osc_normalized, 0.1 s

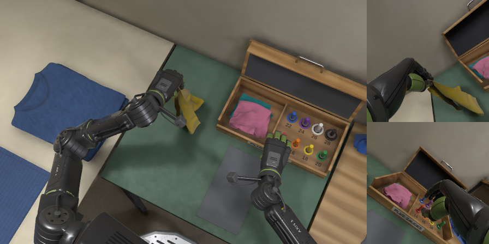R 556 -168 1004, 47 9 -88, 87 16 48, 31, tips 15 24 124, 21 70 125, 4 70 125, -13 70 122, -27 73 110. L 575 156 1093, 34 0 -94, -94 -1 -34, 0, tips 14 -42 124, 22 -50 126, 3 -49 126, -13 -46 122, -28 -49 109. Base. Camera 84 -174 2371, 29 19 -94, 45 -89 -4

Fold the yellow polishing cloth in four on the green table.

[0.000, 0.000, 0.000, 0.000, 0.000, 0.000, 0.35, 0.000, 0.000, 0.000, 0.000, 0.000, 0.000, 0.000, 0.000, 0.000, 0.000, 0.000, 0.000, 0.000, 0.000, 0.000, -0.021, -0.008, 0.064, -0.002, -0.021, -0.037, 1.00, 0.000, 0.000, 0.000, 0.000, 0.000, 0.000, 0.000, 0.000, 0.000, 0.000, 0.000, 0.000, 0.000, 0.000, 0.000, 0.000, 0.000, 0.000]
